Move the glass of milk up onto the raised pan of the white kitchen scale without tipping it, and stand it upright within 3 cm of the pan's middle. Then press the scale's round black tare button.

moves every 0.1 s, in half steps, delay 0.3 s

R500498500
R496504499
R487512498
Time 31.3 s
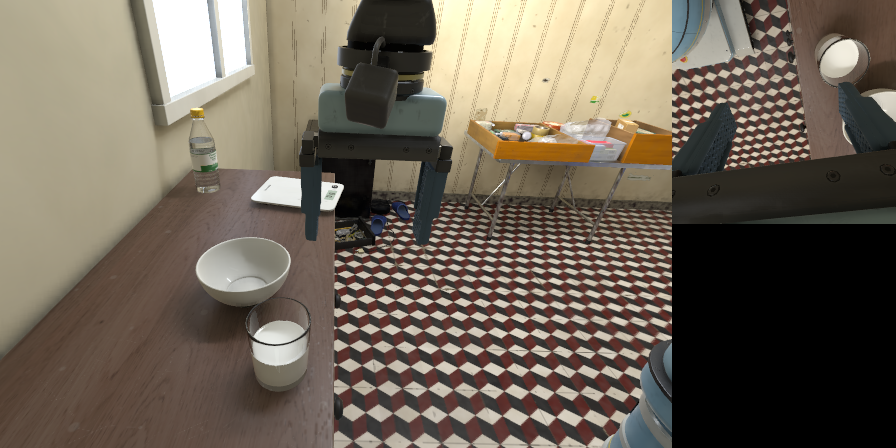C530 R509544319500600500400500500094e604429312

R472528499
R457546498
R444562498
R435572497
R435572497
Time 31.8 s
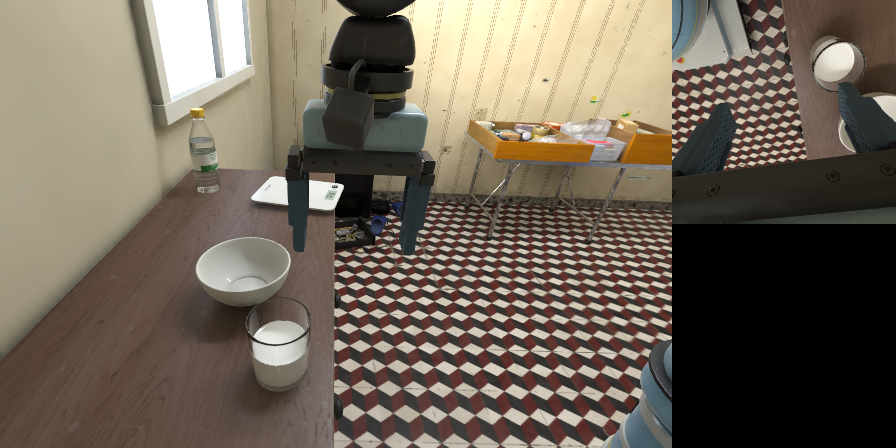C530 R504548319500600500400500500094e600430313

R440568497
R453550497
R470534498
R485514499
R494504500
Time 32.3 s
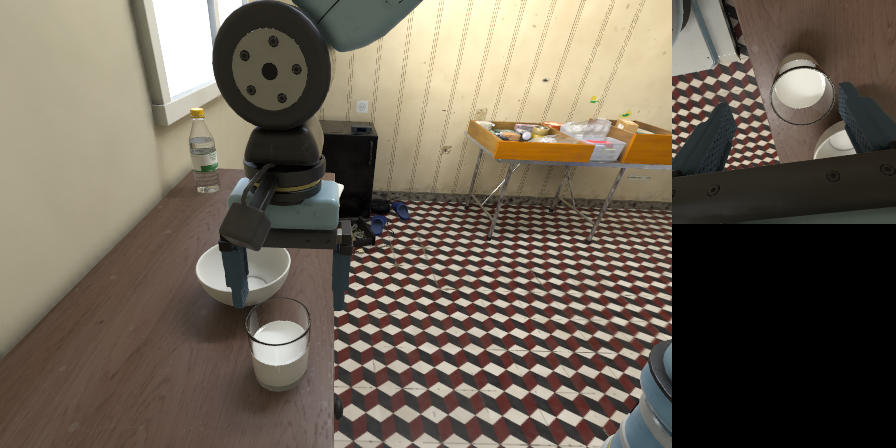C530 R488567318501600500400501500094e576437314

hold
R502498499
hold
hold
hold
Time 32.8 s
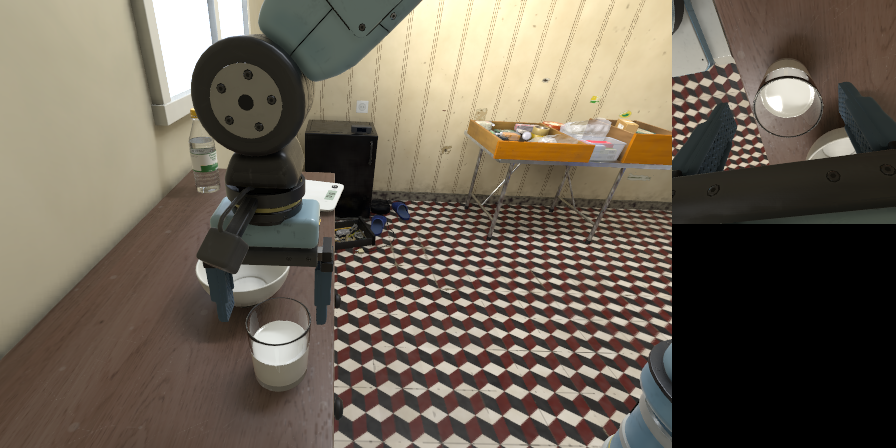C530 R485570318500600500400500500094e570440314

R499496498
hold
hold
R501498502
R500506506
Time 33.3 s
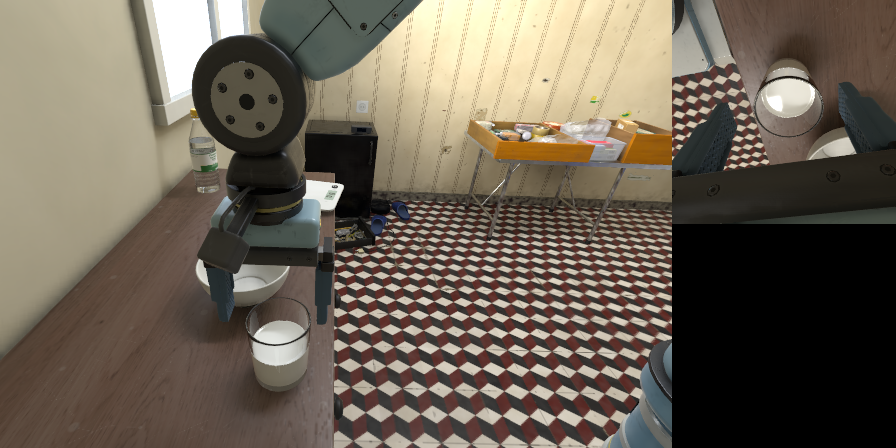C530 R485570318500600500400500500094e571440314

R499518511
R500536519
R500552525
R500562523
R499562515
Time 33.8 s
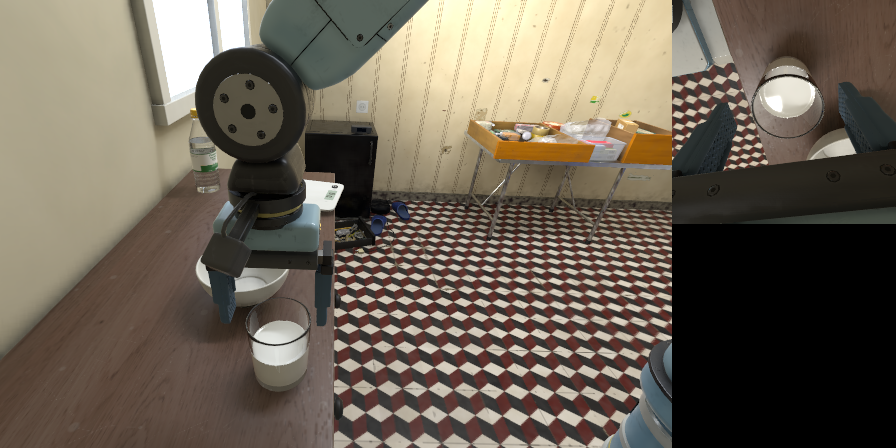C530 R485573320500600500400500500094e570441315

R499548509
R500530506500500500460
R501514502500500500460
R500506500500500500460
hold
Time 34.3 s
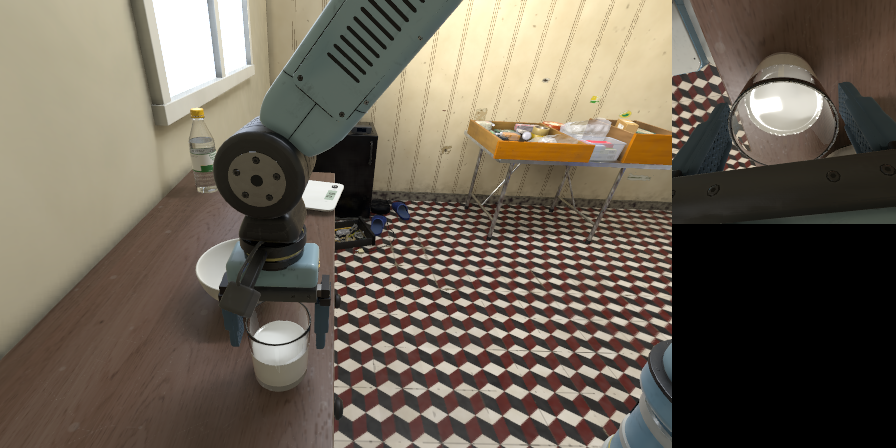C530 R485588325500600500400500500094e560446318

R500498500500500500460
R500498500500500500490
R500498500500500500490
R500498500500500500490
hold
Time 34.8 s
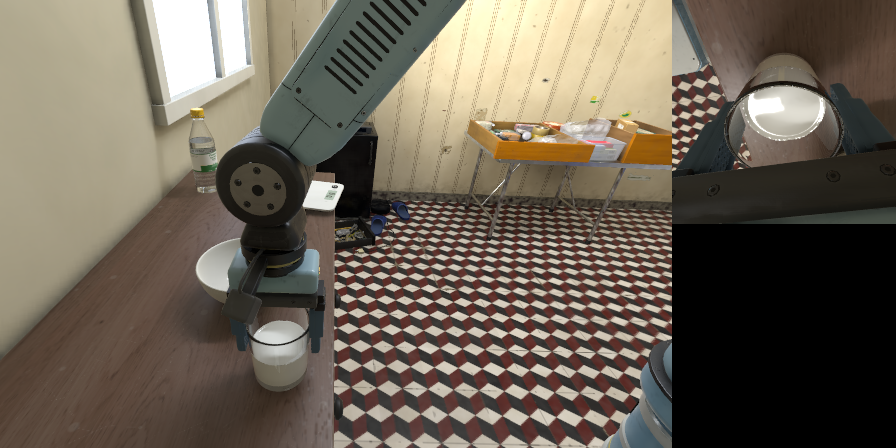C530 R485589325500600500400500500081e558447318

hold
hold
R500486500
R501470502
R500448506
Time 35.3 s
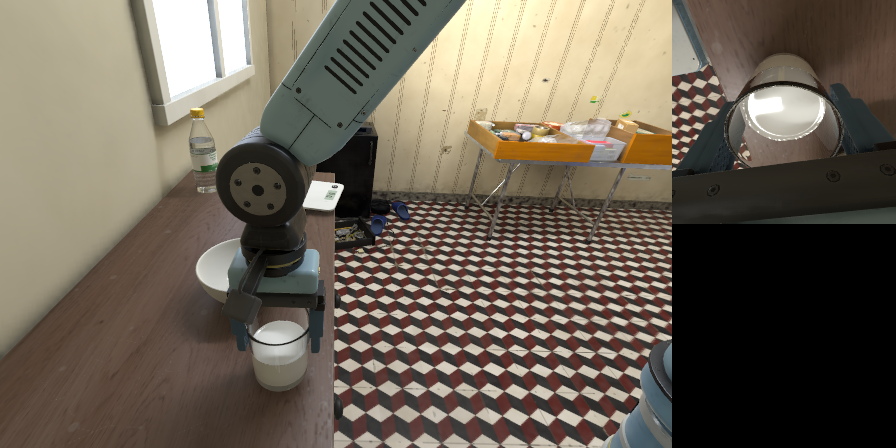C530 R485589325500600500400500500081e558447318

R498434513
R498440513
R499458509
R499478504
hold
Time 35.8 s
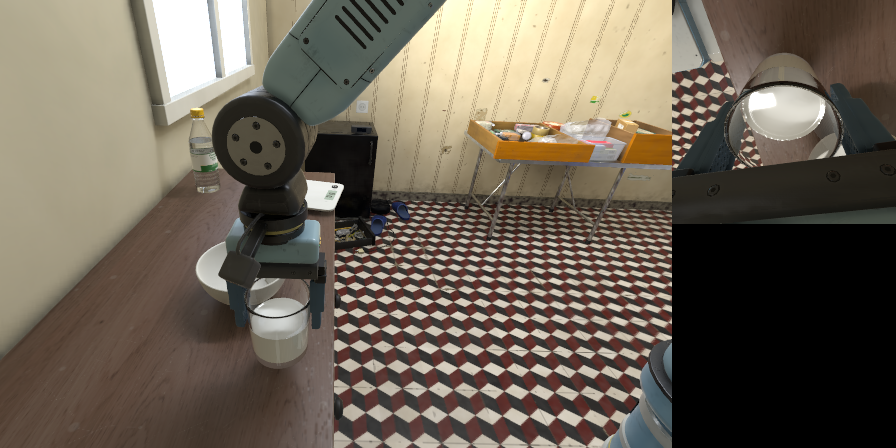C530 R485579327500600500400500500081e564444318

hold
hold
R501486504
R499472511
R497454528
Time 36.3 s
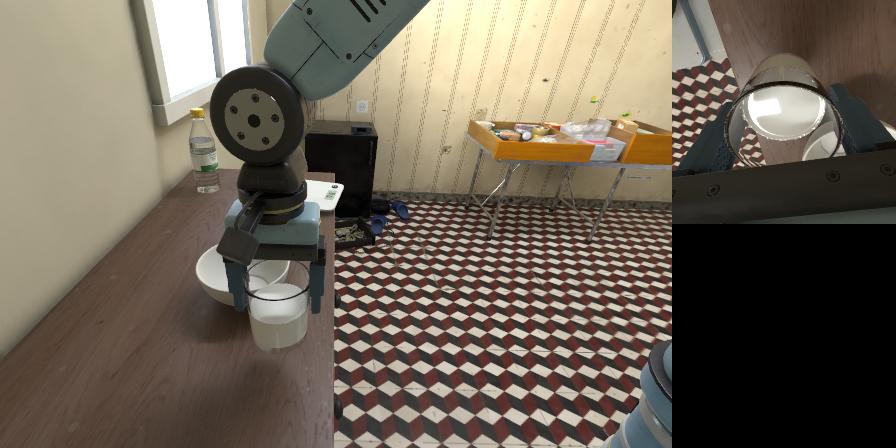C530 R485576328500600500400500500081e567442319

R495444546
R494448574
R491462592
R490478607
R491490609
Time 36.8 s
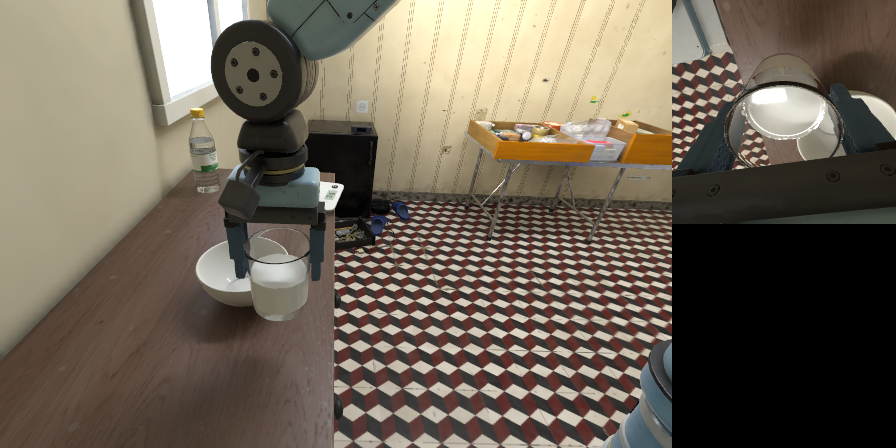C530 R484567335500600500400500500081e571440320

R492496613e479516537
R491496611
R489496611
R490496613
R489498611
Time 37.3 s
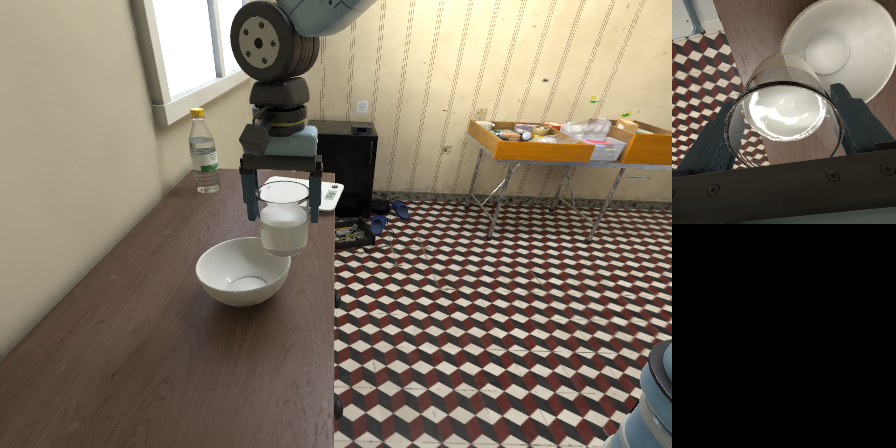C530 R482563364500600499400500500081e569443330

R489500609
R491502611
R491504611
R491508609
R489510609
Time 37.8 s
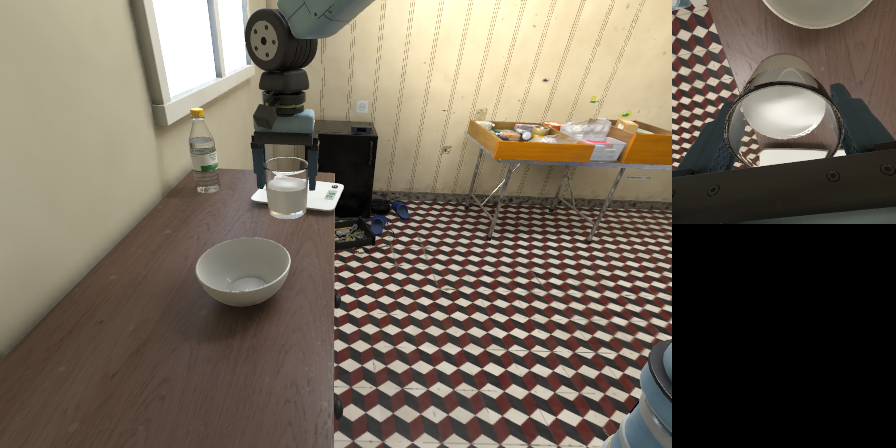C530 R480564395500600499400500500081e563449344

R491512609
R491512609
R491514609
R491514609
R491512609
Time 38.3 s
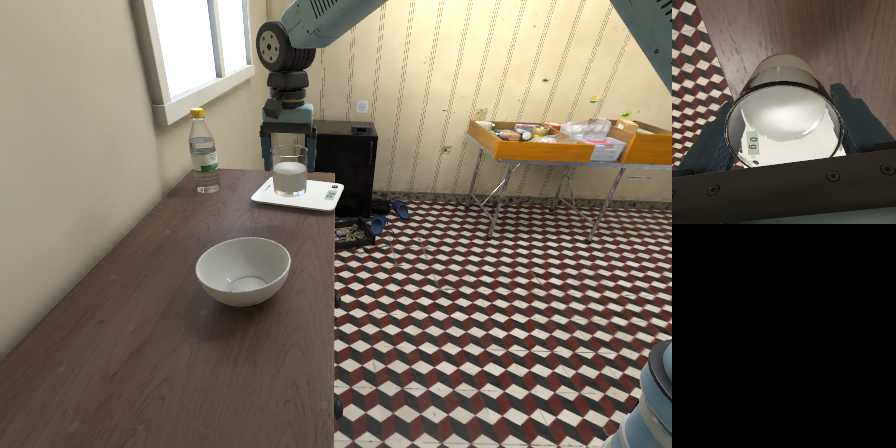C530 R477568424500600499400500500081e556461360

R491514603
R493524585
R494534563
R495538535
R499540515
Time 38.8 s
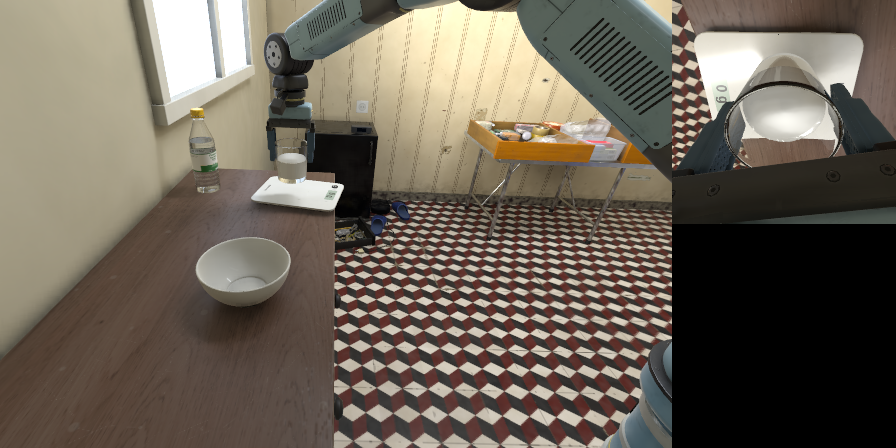C530 R475573453500600499400500500081e551479378

R501530502
R500520500
R499510498
R499504498
R501500497
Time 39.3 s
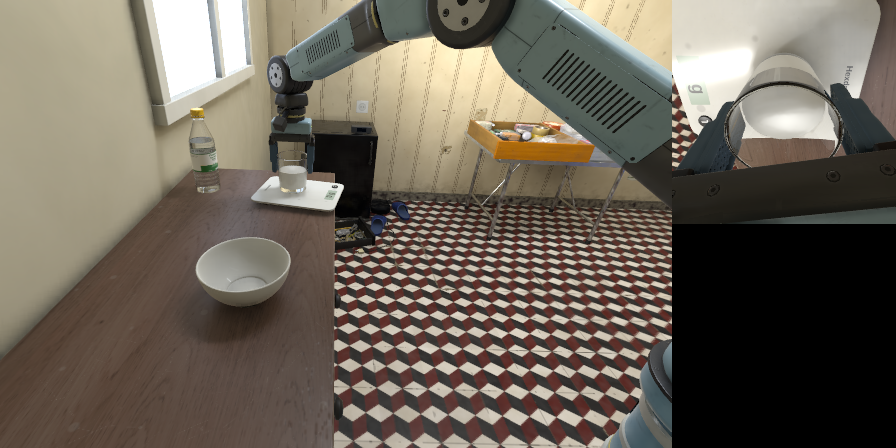C530 R474584460500600500400500500081e548489385

hold
hold
R499502498500500500513
hold
hold
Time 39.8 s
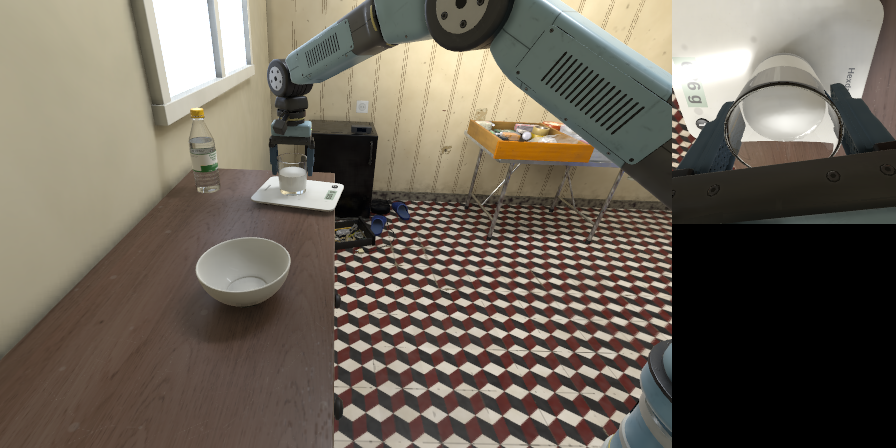C530 R474585460500600500400500500081e548490385

hold
hold
hold
R501490497
R501478497
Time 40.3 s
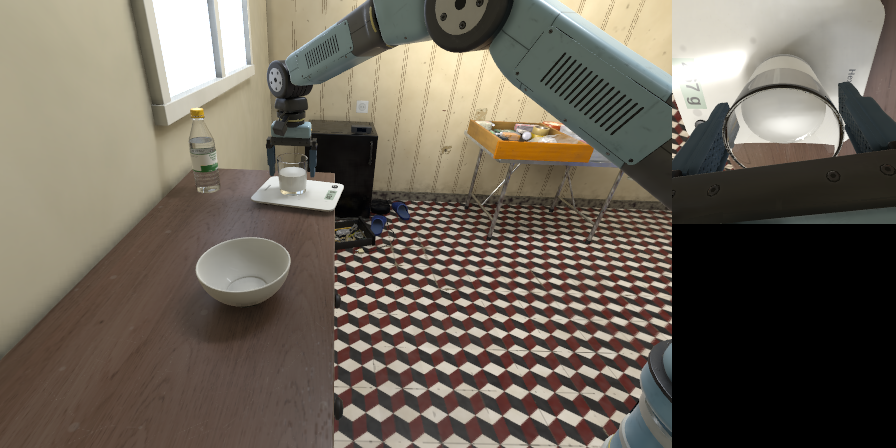C530 R474586460500600500400500500094e548491385

R500454500
R500430500
R511424501
R528436503
R554460511500500500460
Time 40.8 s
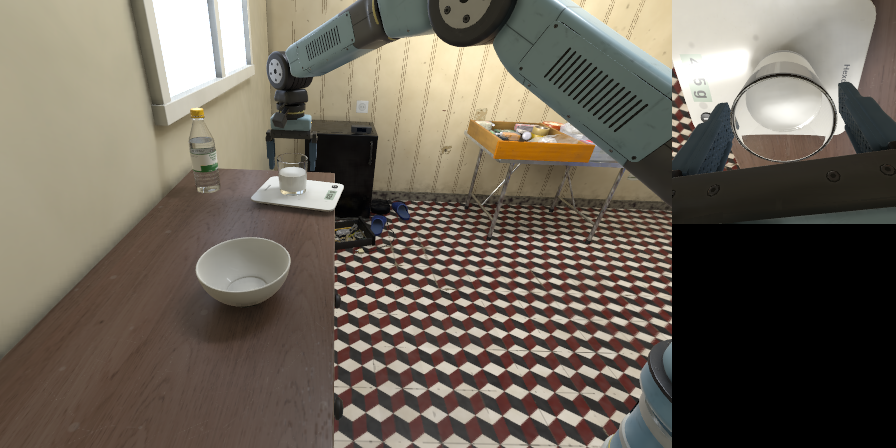C530 R474579460500600500400500500094e548489385

R581484515500500500460
R598502520500500500460
R595514518500500500460
R577518514500500500460
R551514508500500500460
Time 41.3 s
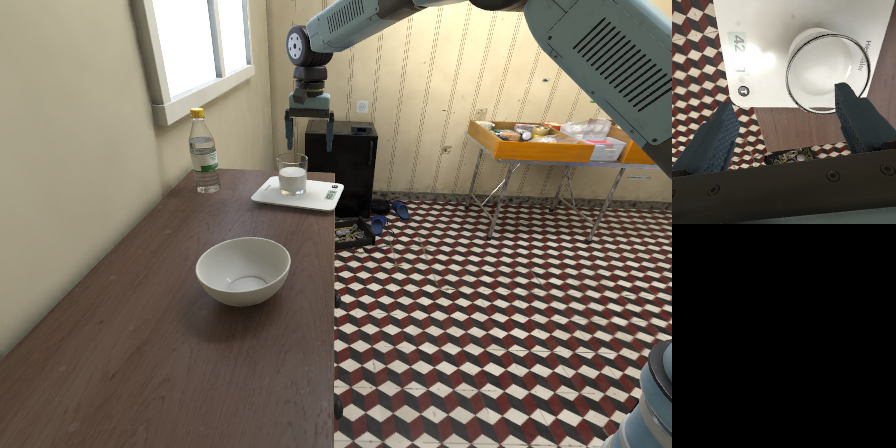C530 R488569463500600500400500500083e556478383

R529508505500500500460
R511502502500500500460
R502498499500500500460
R499496498500500500466
hold
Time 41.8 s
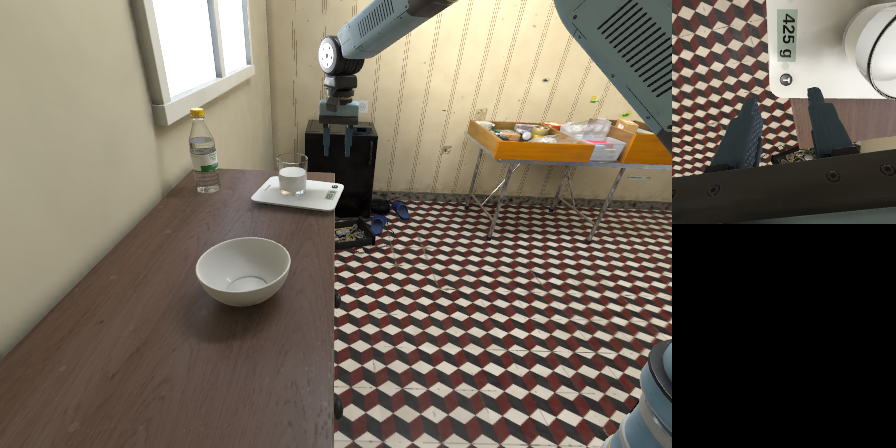C530 R503573466500600500400500500038e565471384

hold
hold
hold
R500508500
R499520504
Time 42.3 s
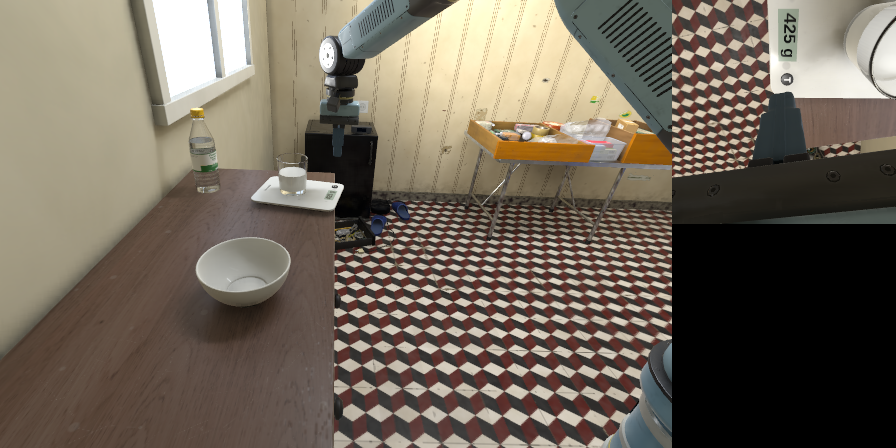C530 R503573466500600500400500500000e566471384

R497542510
R498560513
R498574511
R499574509
R498562505
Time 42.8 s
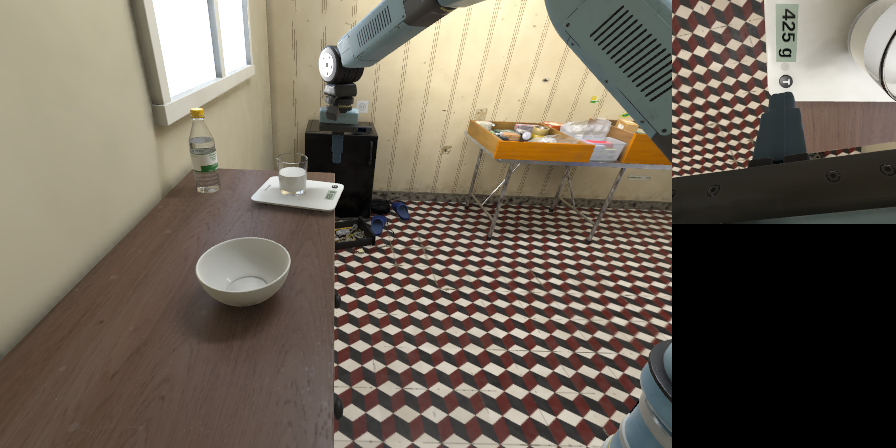C530 R503580467500600500400500500000e565474386

R501544502
R499526498
R499518498
hold
R499506498
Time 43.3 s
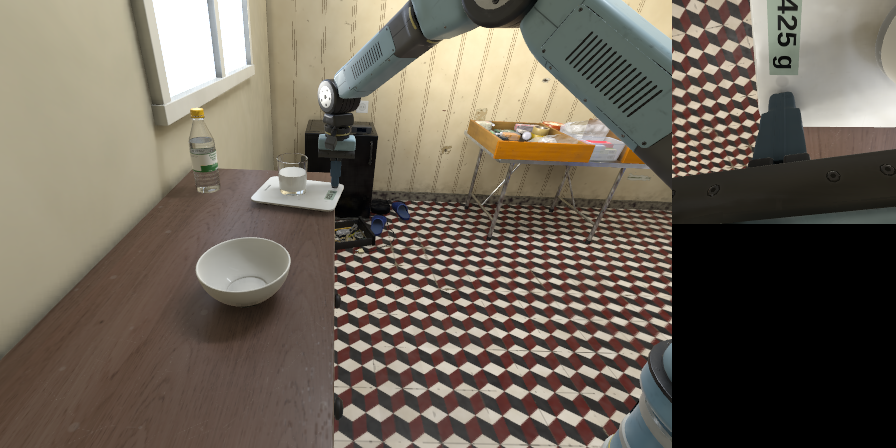C530 R502596469500600500400500500000e561483391

hold
hold
R499494498
R499476498500500500540
R499442498500500500540
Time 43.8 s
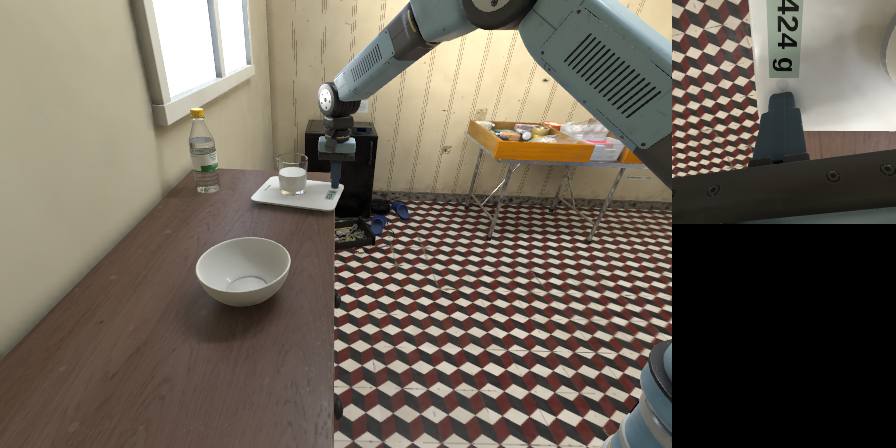C530 R502597469500600500400500500000e561484392

R502414495500500500540
R507398485500500500540
R512394473500500500540
R518402460500500500540
R521418455500500500540
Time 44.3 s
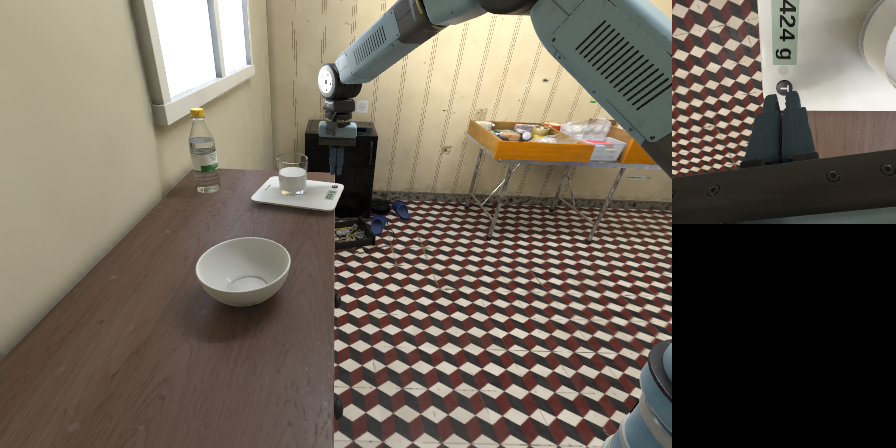C530 R503584469500600500400500500011e563479389

R517442463499500498540
R511464475499500498540
R504484488500500500540
R502492495500500500533
hold
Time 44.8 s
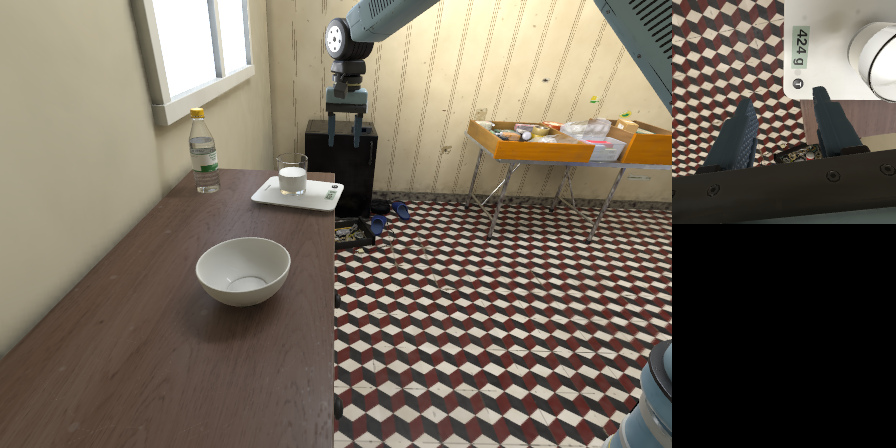C530 R507564459500600500400500499056e570463378

hold
R499498498
hold
hold
hold
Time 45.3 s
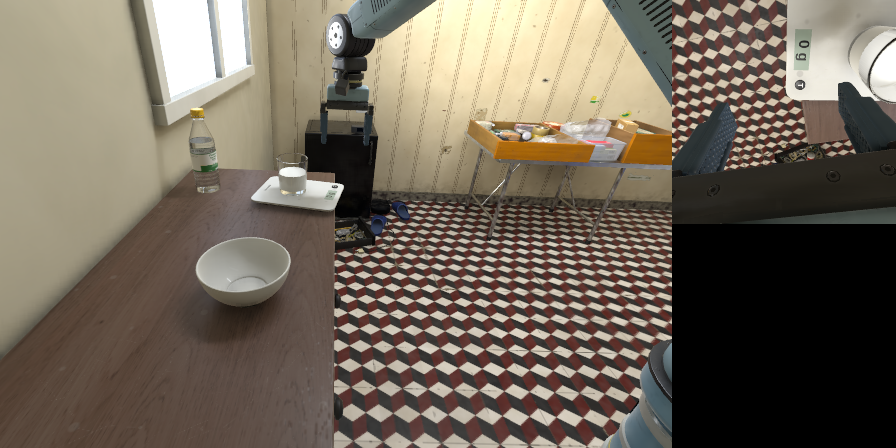C530 R507562458500600500400500499093e571462377

hold
hold
hold
hold
hold
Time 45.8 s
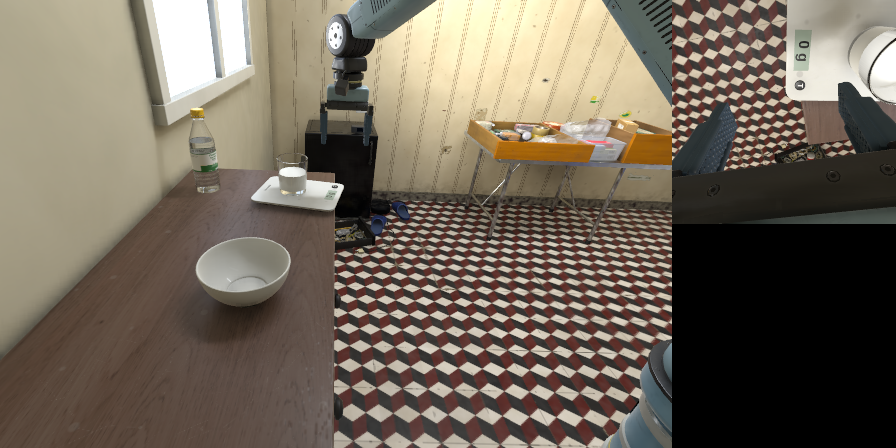C530 R507563458500600500400500499093e571462377

hold
hold
hold
hold
hold
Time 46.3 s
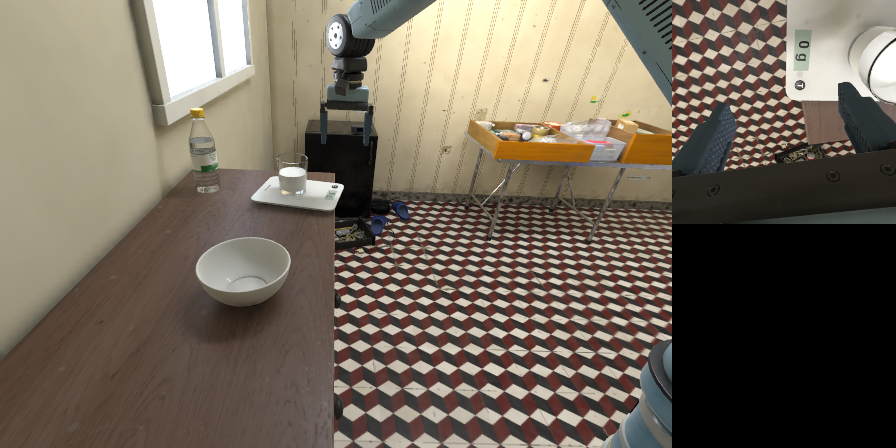C530 R507563458500600500400500499093e571462377

hold
hold
hold
hold
hold
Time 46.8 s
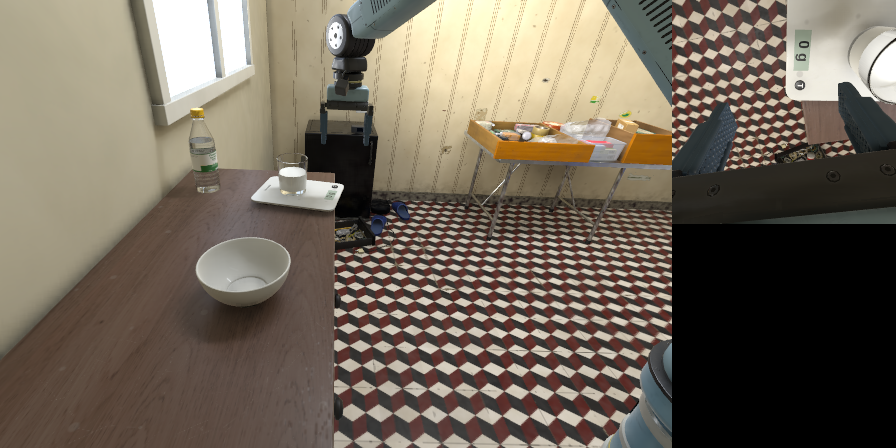C530 R507563458500600500400500499093e571462377

done
